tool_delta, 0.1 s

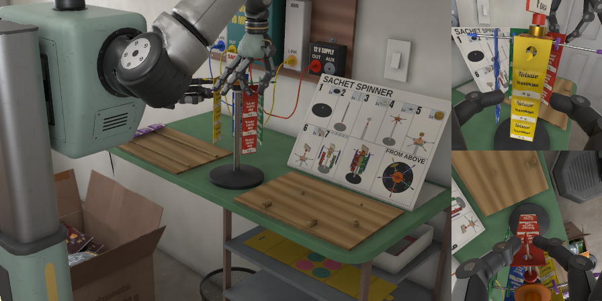R 79 391 1409, 0 100 0, -90 0 -44, 13, tips 0 -16 145, 23 103 129, 0 15 146, -23 102 129. L -52 447 1535, 94 5 -32, -32 -3 -95, 49, tips 0 35 130, 23 -101 131, 0 -33 132, -23 -102 129. Base. Camera 682, 0 37 93, 100 0 0

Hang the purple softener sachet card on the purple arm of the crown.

R500504501501500505499t500500500i500500500m500500500r500500500 L496492462500494507501t500500500i500497497m500499500r500500500 B500500500
